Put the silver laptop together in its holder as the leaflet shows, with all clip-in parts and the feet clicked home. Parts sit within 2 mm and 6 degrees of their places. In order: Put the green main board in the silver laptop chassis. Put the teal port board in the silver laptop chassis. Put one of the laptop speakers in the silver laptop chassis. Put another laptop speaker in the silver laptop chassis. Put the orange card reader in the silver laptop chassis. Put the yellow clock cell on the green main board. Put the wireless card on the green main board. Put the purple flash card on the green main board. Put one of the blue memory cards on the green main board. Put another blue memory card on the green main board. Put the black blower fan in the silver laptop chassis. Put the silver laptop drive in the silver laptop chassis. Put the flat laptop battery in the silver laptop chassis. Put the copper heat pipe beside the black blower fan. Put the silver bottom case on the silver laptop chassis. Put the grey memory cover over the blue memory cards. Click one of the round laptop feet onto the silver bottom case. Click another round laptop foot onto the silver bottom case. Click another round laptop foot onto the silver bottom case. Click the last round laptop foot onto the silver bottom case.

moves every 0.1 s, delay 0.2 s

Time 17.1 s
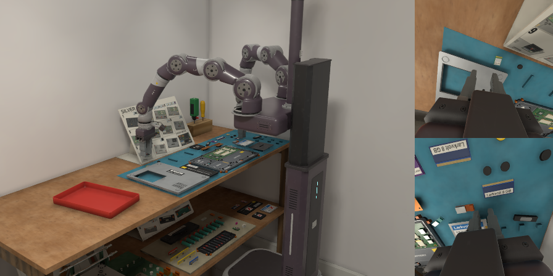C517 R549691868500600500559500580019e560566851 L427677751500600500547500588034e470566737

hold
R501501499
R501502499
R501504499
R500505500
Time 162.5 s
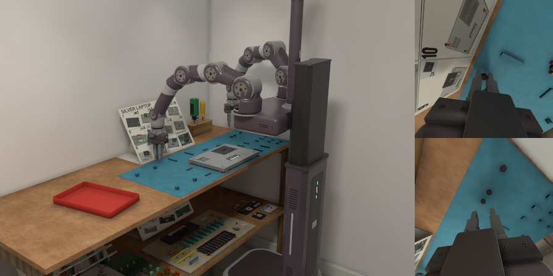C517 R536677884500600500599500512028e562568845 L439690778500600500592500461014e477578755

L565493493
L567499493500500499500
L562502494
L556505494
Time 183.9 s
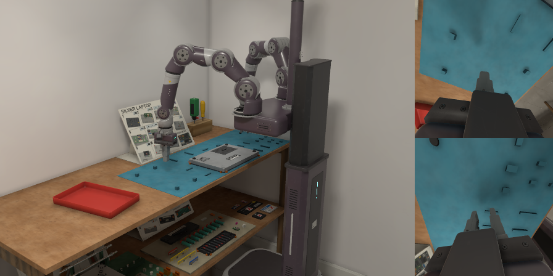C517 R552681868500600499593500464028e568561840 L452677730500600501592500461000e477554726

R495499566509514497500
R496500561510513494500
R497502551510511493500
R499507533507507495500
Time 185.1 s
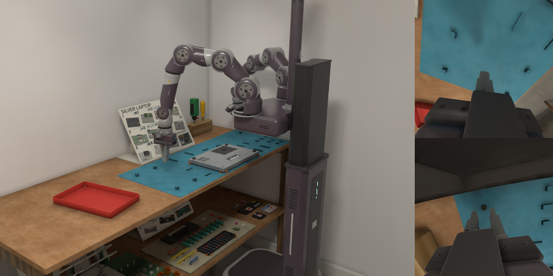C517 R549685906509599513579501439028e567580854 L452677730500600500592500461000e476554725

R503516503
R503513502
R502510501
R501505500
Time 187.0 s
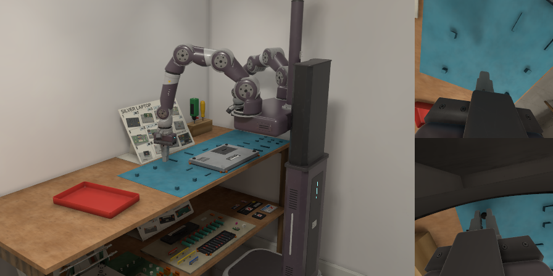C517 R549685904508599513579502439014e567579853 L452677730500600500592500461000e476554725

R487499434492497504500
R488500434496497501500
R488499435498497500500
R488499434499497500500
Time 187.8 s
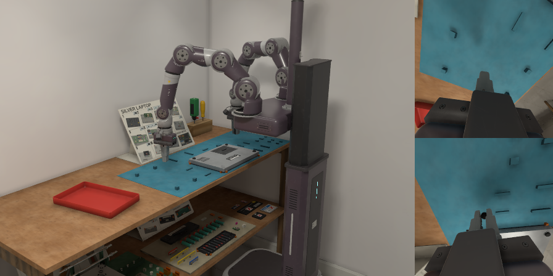C517 R539681855500600501584501445014e559560833 L452677730500600500592500461000e476554725

R488500436499497500500
R489500436499497500500
R489500436499497500500
R488499436499497501500
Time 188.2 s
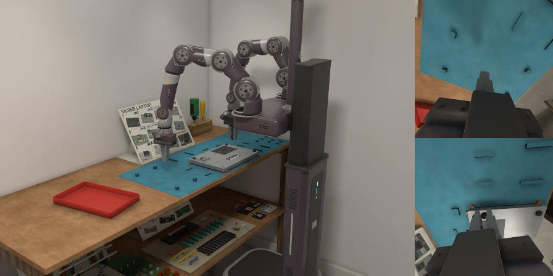C517 R533681829500600501586500449014e551557818 L452677730500600500592500461000e476554725

R488500436499497501500
R488500437499497500500
R489500437499497500500
R488500437499497500500
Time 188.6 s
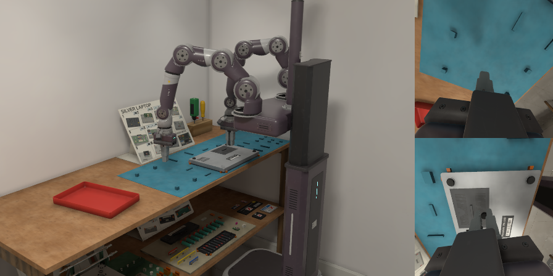C517 R528681802500600501588501453014e545557799 L452677730500600500592500461000e476554725

R488500437499497500500
R489500438501497498500
R490499438504497496500
R490500442507497496500
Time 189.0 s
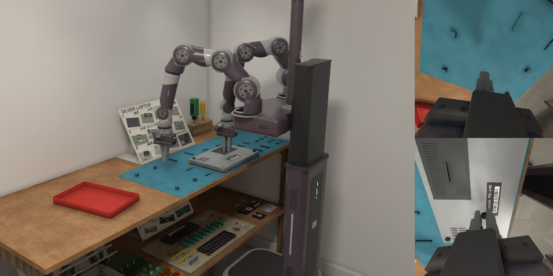C517 R523681777500600502590500456014e544558779 L452677730500600500592500461000e476554726

R490501448508497497500
R493505462507498499500
R497510480
R500512494
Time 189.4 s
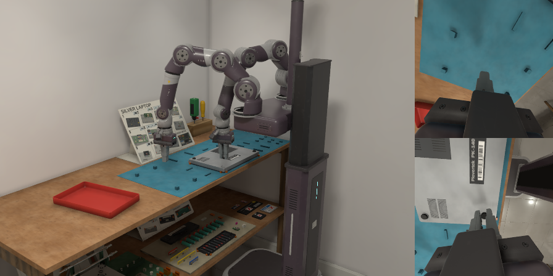C517 R518681753505599511592499460014e544563761 L452677730500600500592500461000e476554726

R501510499
R501506500
hold
hold
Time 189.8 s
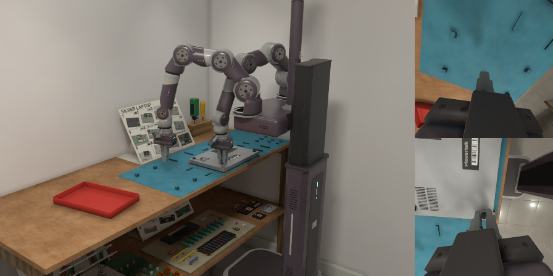C517 R517686748505599514592501461014e543568756 L452677730500600500592500461000e476554726

hold
hold
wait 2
R502499501
hold
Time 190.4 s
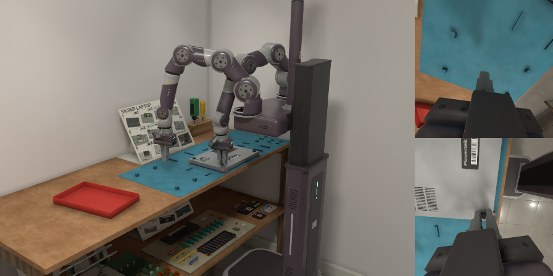C517 R517687748505599514592501461014e543569756 L452677730500600500592500461000e476554726

hold
hold
R501501500
R501503499
R502504499
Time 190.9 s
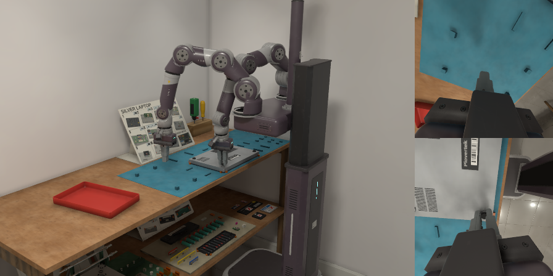C517 R517686748505599514592501461014e543568756 L452677730500600500592500461000e476554726

R502503500
R501503500
R501503500
R501504500
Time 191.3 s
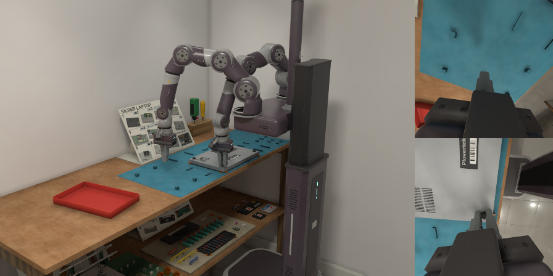C517 R518688748505599514592501461014e543570756 L452677730500600500592500461000e476554726

R502506501
R502508501
R502510501
hold
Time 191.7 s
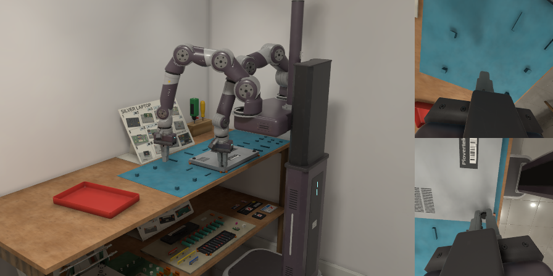C517 R517689748505599514592501461014e542571756 L452677730500600500592500461000e476554726

hold
R502505501 L500499500500500500540
R502501501500499500510 L500499500500500500540
R502500501500500500507 L501499501500500500540
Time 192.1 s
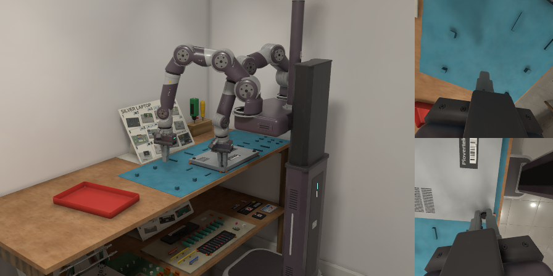C517 R517689748505599514592501461014e542571756 L452677730500600500592500461000e476554726

R502500501500500500500 L501498501500500500540
L502498501500500500540
R502497500 L502498500500500500515
R502490500
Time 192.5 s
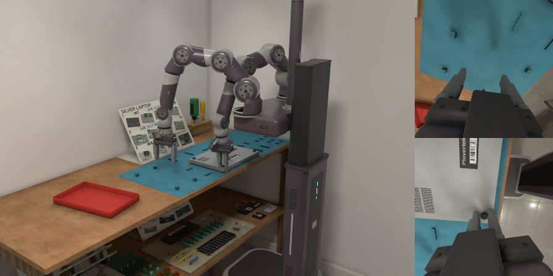C517 R518689748505599514592501461021e543571756 L452677730500600500592500461090e476554726

R500482503 L501499500
R496480519497500501500
R492481537494500502540
R490476546493500502540
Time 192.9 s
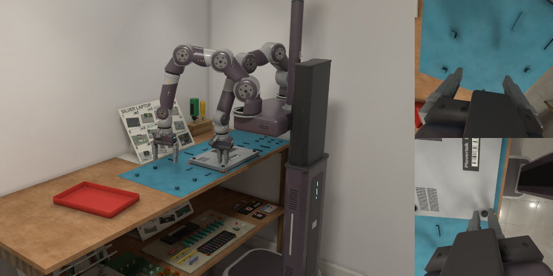C517 R517684749505599514592501461021e543567756 L452677730500600500592500461094e476554726

R490468546494500502540
R491465538495500502533
R493466529496500502500
R496474519497500502500
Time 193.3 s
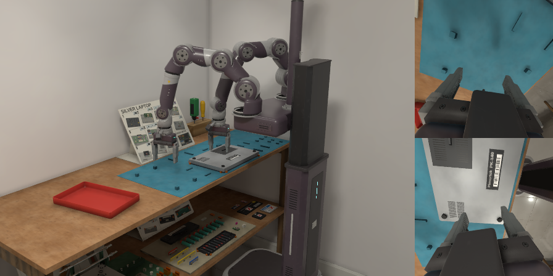C517 R513673767502600504592500461090e543556772 L452677730500600500592500461094e476554726

R498483512
hold
R500497502
hold
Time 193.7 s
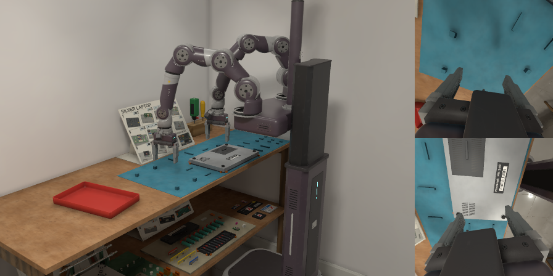C517 R511664774500600500592500461094e546547780 L452677730500600500592500461094e476554725

hold
hold
hold
hold
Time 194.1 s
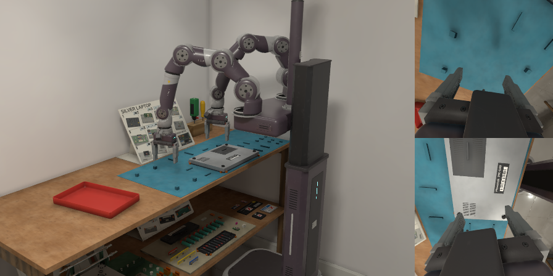C517 R511664775500600500592500461094e546547780 L452677730500600500592500461094e476554726

L501499501
hold
hold
hold
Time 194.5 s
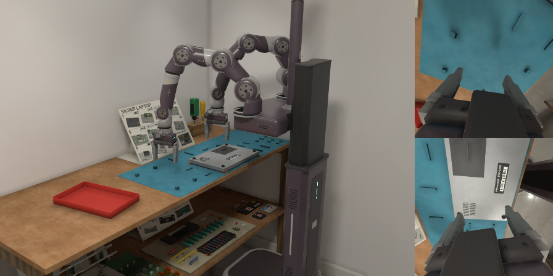C517 R511664775500600500592500461094e546547780 L452677730500600500592500461094e476554726

done
